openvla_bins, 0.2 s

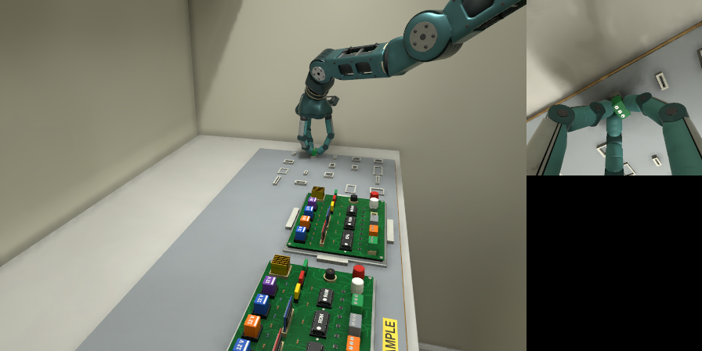R 136 -76 1102, 1 92 38, 24 37 -90, 9, tips 0 -9 150, 18 10 153, -8 5 150. Base. Camera 388, 0 -92 -38

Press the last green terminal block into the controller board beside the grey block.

129 115 117 128 128 128 0 128 128 128 128 128 128 128 128 128 128 128 128
